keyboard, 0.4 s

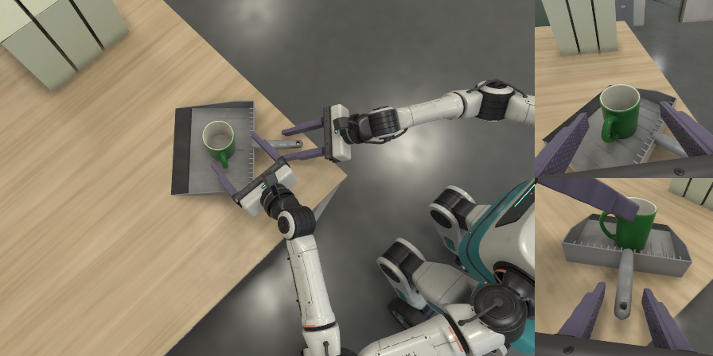R 49 1106 376, -81 59 0, 0 0 100, 56. L -77 1025 327, -51 47 72, 78 -10 62, 109. Camera 1148, 0 97 25, 100 0 0

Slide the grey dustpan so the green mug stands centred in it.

R> d28 r37 w2 z3 L> d22 f3 w6 i4 q9 l12 x16
